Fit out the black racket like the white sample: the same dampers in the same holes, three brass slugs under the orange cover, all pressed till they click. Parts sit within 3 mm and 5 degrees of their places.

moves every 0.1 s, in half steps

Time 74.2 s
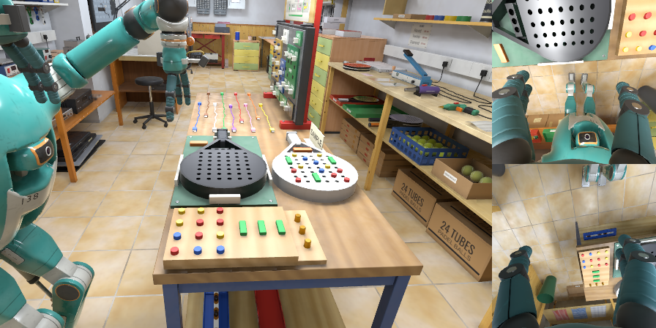C526 R416537363500600500503500600126t500425646i512574647m488574647e360504320 L456559448500600500497500400126t500575645i512426647m488426647e418514511

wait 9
L498500500t500499500i500501500m500501500
L484500502500498500500t500491500i500509500m500509500
L468500501t500488500i500512500m500512500
L448500502500496500500t500489500i500511500m500511500
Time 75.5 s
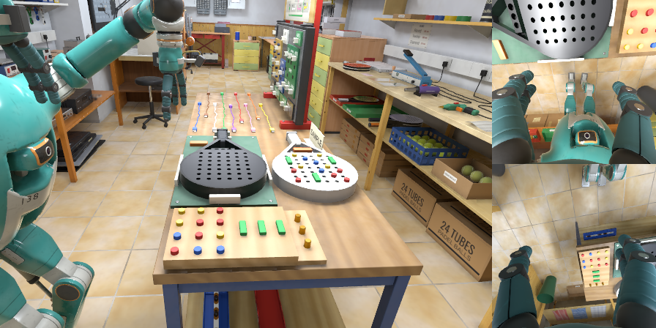C526 R416537363500600500503500600126t500425646i512574647m488574647e360504320 L453559448500600500497500400115t500567646i512435647m488435647e416513513

L430498503500492500500t500492500i500511500m500511500
L422498504500490500500t500494500i500511500m500511500
L420500505500490502500t500494500i500511500m500511500e473482525
L422500504500490502500t500494500i500511500m500511500
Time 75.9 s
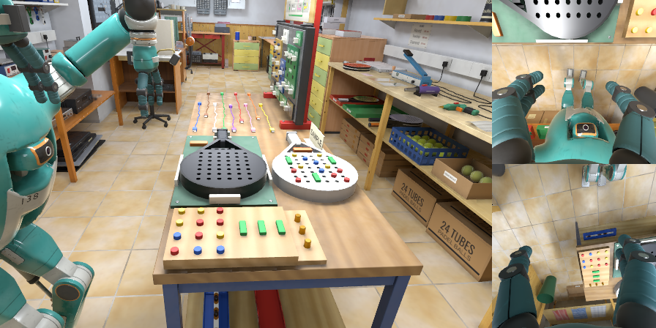C526 R416537363500600500503500600126t500425646i512574647m488574647e360504320 L436559449501600500504500400092t500558646i512448647m488448647e411510519

L428498504500492502500t500493500i500511496m500511496
L444500502500494502500t500492499i500511491m500511491
L464500502t500492500i500513485m500513485e501508508
L482500502t500491496i500511488m500511488e508512503
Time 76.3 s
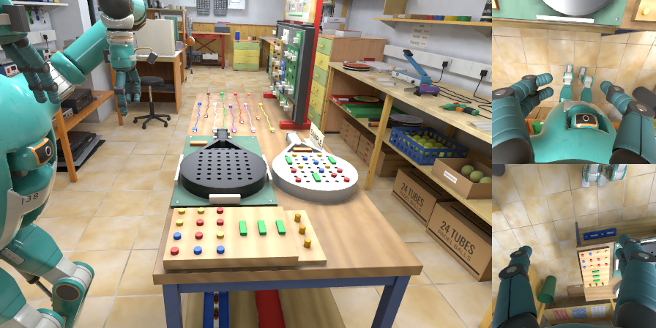C526 R416537363500600500503500600126t500425646i512574647m488574647e360504320 L423559450500600500509500400068t500549646i512464638m488464638e408509523

Lt500491493i500511493m500511493
Lt500491489i500510497m500510497
Lt500488487i500511499m500511499
Lt500490491i500506500m500506500
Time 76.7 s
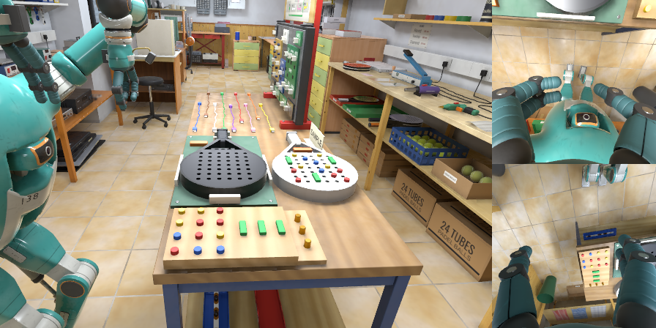C526 R416537363500600500503500600126t500425646i512574647m488574647e360504320 L423559450500600500509500400041t500535634i512477631m488477631e409510523

Lt500492495i500505500m500505500
Lt500494499i500504500m500504500
Lt500495500i500503500m500503500
Lt500492500 B503497500
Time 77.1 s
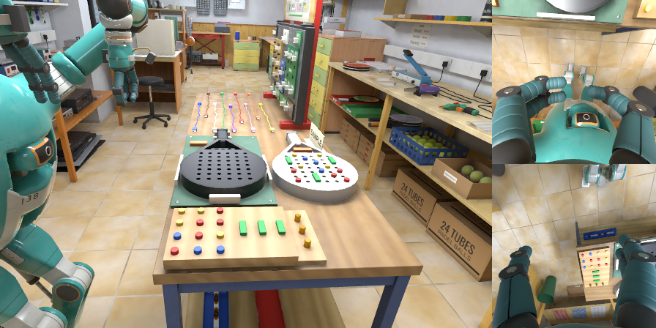C526 R416537363500600500503500600126t500425646i512574647m488574647e360504320 L423559450500600500509500400026t500526630i512482631m488482631e409510523

B508492500
Lt500495500 B514486500
Lt500499499i500502499m500502499 B520481500
Lt500497498i500504498m500504498 B524477500
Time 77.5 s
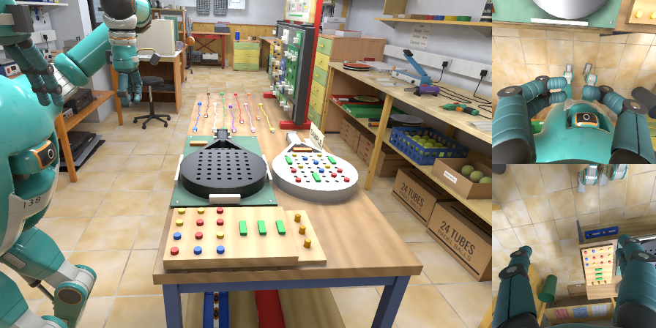C526 R421537357500600500503500600126t500425646i512574647m488574647e366504314 L428559445500600500509500400019t500520629i512483631m488483631e414510517

Lt500499500i500499500m500499500 B528473500
Li500498501m500498501 B531470500
Li500498501m500498501 B533468500
L502500498 B535466499
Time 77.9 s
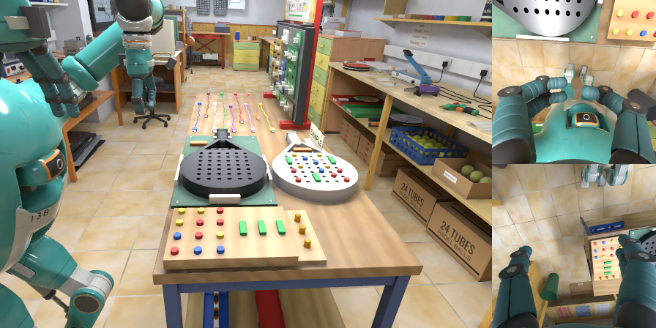C526 R434537343500600500503500600126t500425646i512574647m488574647e379504301 L441559431500600500509500400018t500519629i512483631m488483631e427510504

B536464499
B537464500
B536465500
B534467500
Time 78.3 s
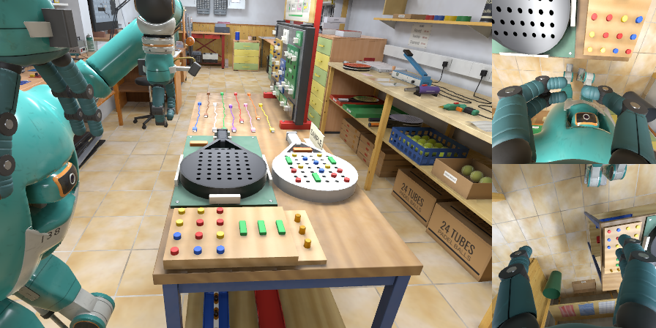C526 R450537326500600500503500600126t500425646i512574647m488574647e394504284 L457559414500600500509500400018t500519629i512483631m488483631e443510487

B532469500
B529472500
B525476500
B521480500
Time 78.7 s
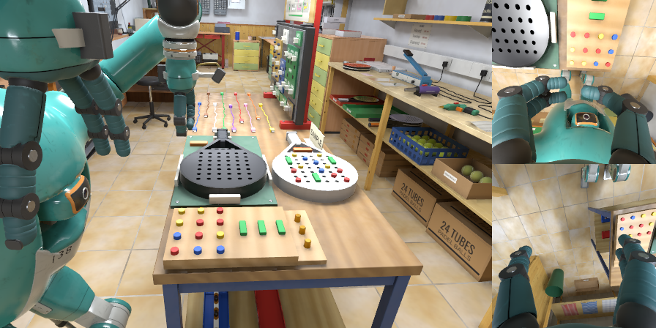C526 R461537314500600500503500600126t500425646i512574647m488574647e407504271 L469559402500600500509500400018t500519629i512483631m488483631e456510474

B516485500
B511490500
B505495500
hold
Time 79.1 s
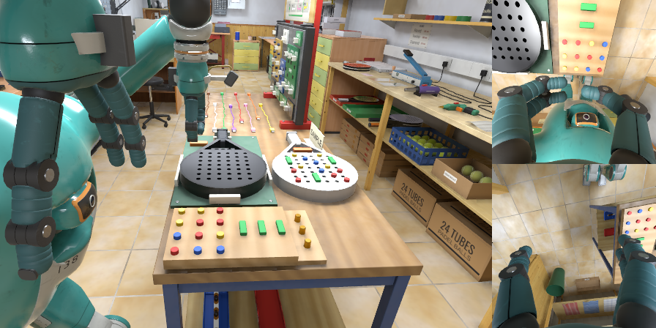C526 R468537308500600500503500600126t500425646i512574647m488574647e412504266 L475559396500600500509500400018t500519629i512483631m488483631e461510469

hold
hold
hold
L502502502
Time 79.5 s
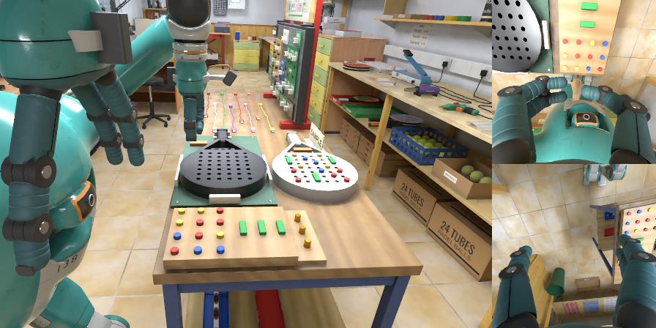C526 R467537309500600500503500600126t500425646i512574647m488574647e412504266 L474559396500600500509500400018t500519629i512483631m488483631e460510469

L501506512500504500500
L501516524500508500500
L503540526500514500500
L504566522500520500500
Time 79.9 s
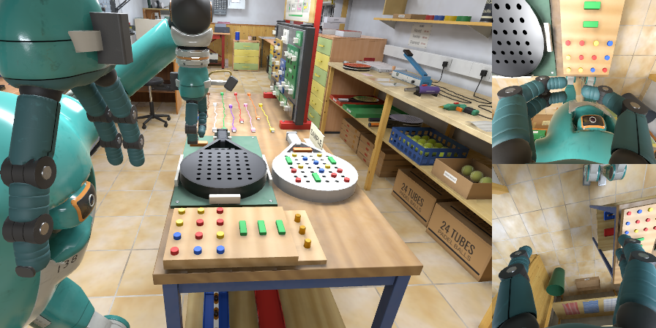C526 R467537309500600500503500600126t500425646i512574647m488574647e412504266 L475563400500600500503500400018t500519629i512483631m488483631e460513473

L502584516500528500500
L501596512500532500500e514536517
L501600508500534500500
L498600504500534500500
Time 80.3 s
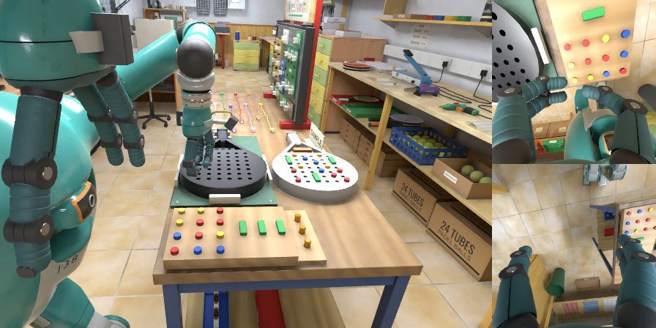C526 R467537309500600500503500600126t500425646i512574647m488574647e412504266 L475584403500600500479500402018t500519629i512483631m488483631e464521477

L498596502500532500500
L500586502500526500500e520534500
L500564502500518500500
L498540500498510498500
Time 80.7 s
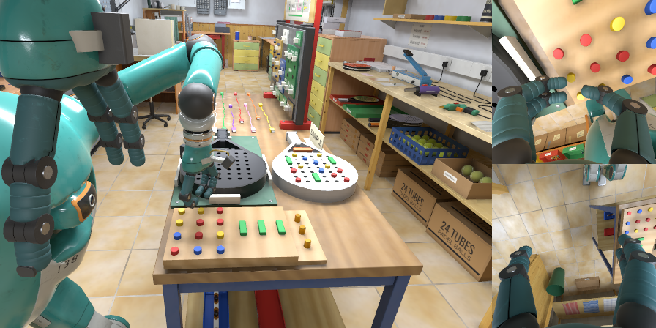C526 R467537309500600500503500600126t500425646i512574647m488574647e412504266 L475601403499600501461501408018t500519629i512483631m488483631e469529476

L500520500498504498500
L500506500500502500500
hold
hold
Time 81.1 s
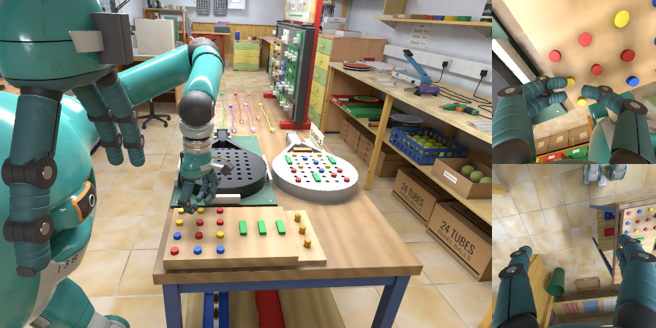C526 R467537309500600500503500600126t500425646i512574647m488574647e412504266 L475605403500600500458500409018t500519629i512483631m488483631e469531476

L502508504
L505516506
L504518504
L502516502
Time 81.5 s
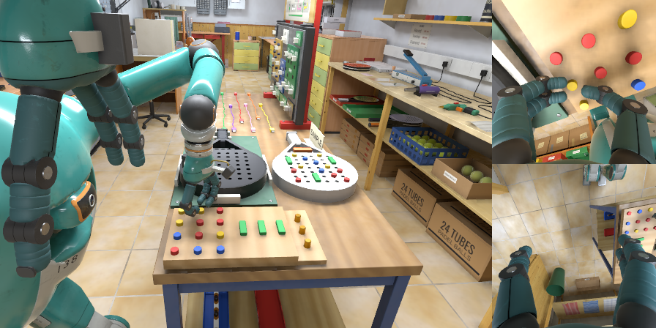C526 R467537309500600500503500600126t500425646i512574647m488574647e412504266 L476608404500600500458500409018t500519629i512483631m488483631e470533477

L500514500
L498512500
hold
L500502500
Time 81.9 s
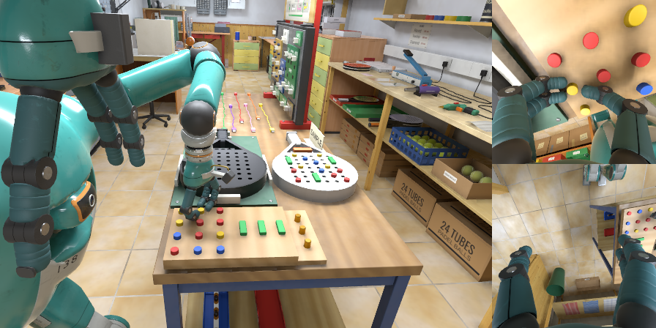C526 R467537309500600500503500600126t500425646i512574647m488574647e412504266 L476610404500600500458500409018t500519629i512483631m488483631e470534476

Lt500495500i500504500m500504500
Lt500494500i500505500m500505500
Li500505500m500505500
Lt500496500i500505500m500505500
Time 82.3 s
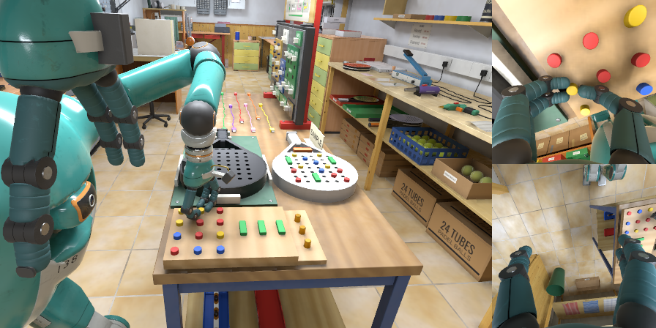C526 R467537309500600500503500600126t500425646i512574647m488574647e412504266 L476610404500600500458500409009t500514629i512487631m488487631e470534476

Lt500499500i500505500m500505500
Lt500501500i500501500m500501500
Lt500498498i500502498m500502498
Lt500494496i500504497m500504497
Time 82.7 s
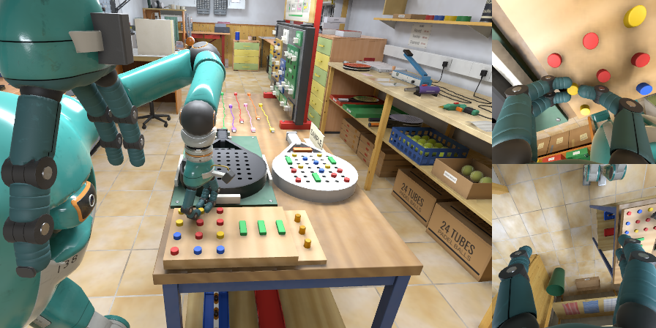C526 R467537309500600500503500600126t500425646i512574647m488574647e412504266 L476610404500600500458500409008t500514630i512489631m488489631e470534476

Lt500492495i500505496m500506496
Li500505497
Lt500493496i500506497m500507496
hold
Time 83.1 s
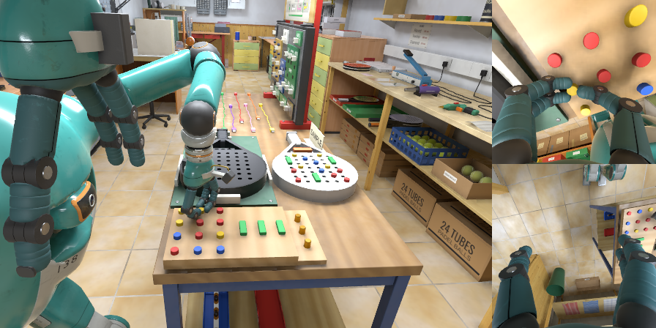C526 R467537309500600500503500600126t500425646i512574647m488574647e412504266 L476610404500600500458500409006t500512628i512490630m488489631e470534476

hold
L500490500m500508496
L500480500
L500472500
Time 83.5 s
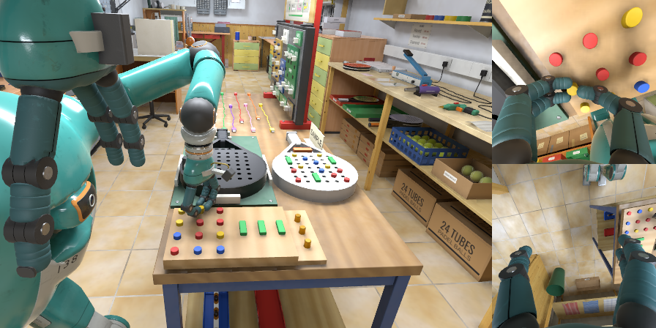C526 R467537309500600500503500600126t500425646i512574647m488574647e412504266 L476608404500600500458500409006t500512629i512490630m488489631e470533477

L502466500
L505458508
L508452521
L515456543e463484534
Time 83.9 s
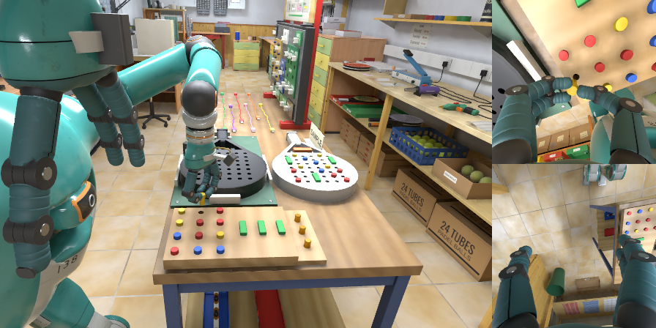C526 R467537308500600500503500600126t500425646i512574647m488574647e412504266 L477599406500600500458500409006t500512629i512490630m488489631e466530480

L521466562e453492549
L529478579e448506558
L534488591e444514560
L535496597e442516557
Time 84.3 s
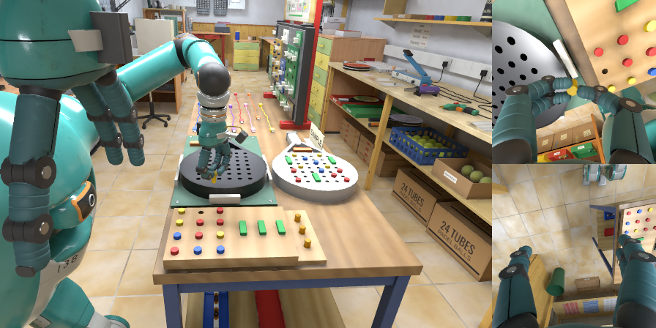C526 R467537309500600500503500600126t500425646i512574647m488574647e412503266 L483594423500600500458500409006t500512629i512490630m488489631e455530492

L535500599
L535500599
L534502595
L534506589502498500500
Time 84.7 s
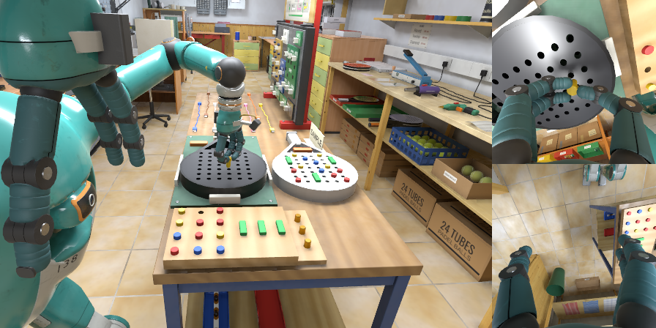C526 R467537309500600500503500600126t500425646i512574647m488574647e412503266 L491594445500600500458500409006t500512629i512490630m488489631e443534502

L531512579
L520520554
L511522529
L505514512
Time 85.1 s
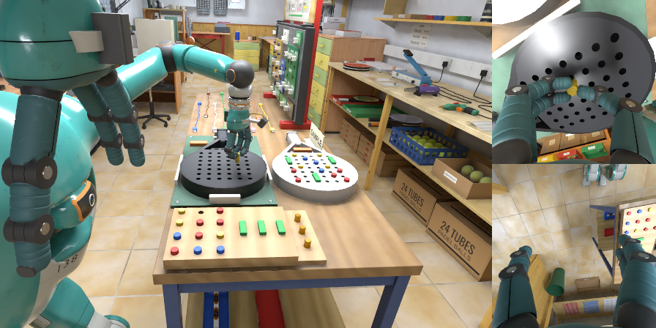C526 R467537309500600500503500600126t500425646i512574647m488574647e412503266 L496597457500600500459500409006t500512629i512490630m488489631e439537505

hold
hold
hold
L500500500t500490494i500509495m500511493
L502502500t500489494i500510495m500512493
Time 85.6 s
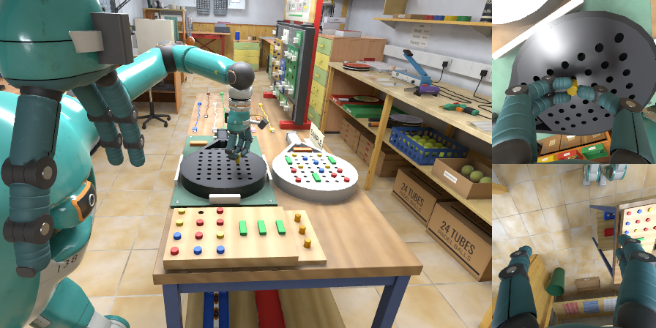C526 R467537309500600500503500600126t500425646i512574647m488574647e412503266 L496598458500600500459500409006t500512629i512490630m488489631e439537505

L502506500t500488494
L500510500i500510494
L500510500
L500510500m500513492
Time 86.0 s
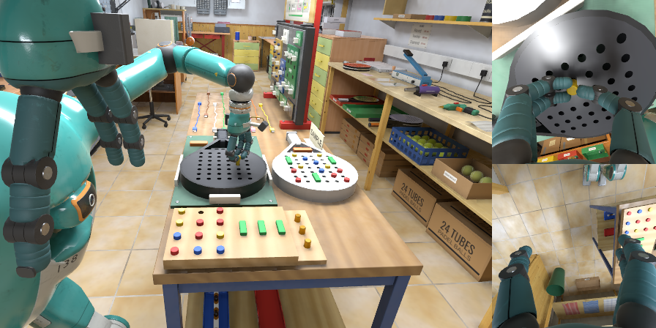C526 R467537309500600500503500600126t500425646i512574647m488574647e412503266 L497600458500600500459500409006t500512629i512490631m488489631e439537505

L500510498
L500510498
L498510498
L498510498
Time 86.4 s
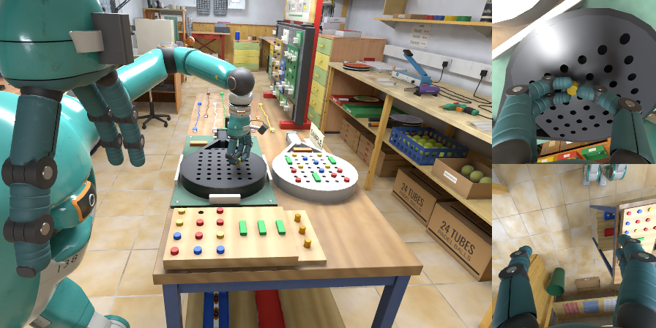C526 R467537309500600500503500600126t500425646i512574647m488574647e412503266 L497602457500600500459500409005t500512629i512490631m488489631e439538505

L500508500
L500508500
L500510498
L500512498
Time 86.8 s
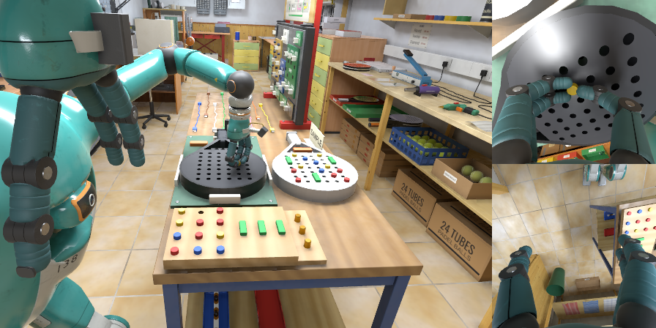C526 R467537309500600500503500600126t500425646i512574647m488574647e412503266 L496604457500600500459500409006t500512629i512490631m488489631e440538505

L500512500
L500516500
L500518500
hold
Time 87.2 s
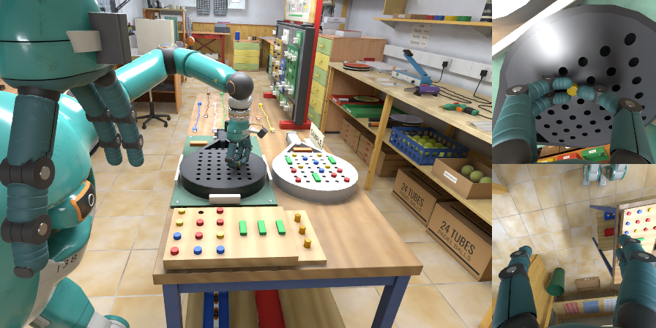C526 R467537308500600500503500600126t500425646i512574647m488574647e412503266 L496604457501600500459501409006t500512629i512490630m488489630e440538505

L500516500t500488492m500512494
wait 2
L500506500t500492496i500506497m500507497
L500498500t500499500i500501500m500501500
L500496500t500501500i500499500m500499500
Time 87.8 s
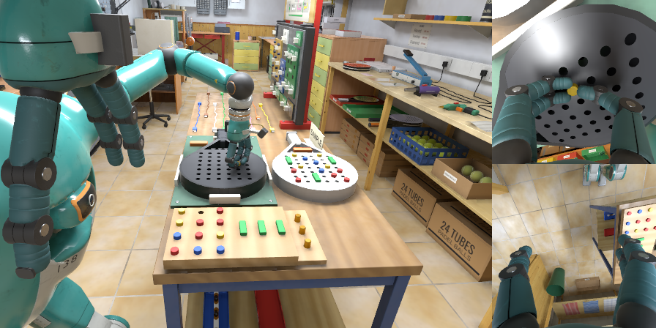C526 R467537308500600500503500600126t500425646i512574647m488574647e412503266 L497604457500600501459501409006t500513629i512490630m488489630e440538505

L500496500t500503500i500497500m500497500
L500488500t500504500i500496500m500496500
L500480498t500499500i500500499m500500499
L500474484500496500500t500506500i500493500m500494500e505486493
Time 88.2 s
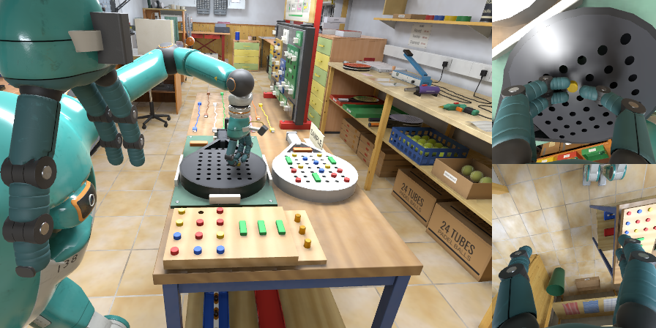C526 R467537309500600500503500600126t500425646i512574647m488574647e412503266 L496602457500600500459500409012t500516629i512487630m488486630e439538505

L502472466500492500500t500514501i500485500m500486500
L506478439500490500500t500517502i500482501m500483501
L507488417500486500500t500512501
L508496403500480500500
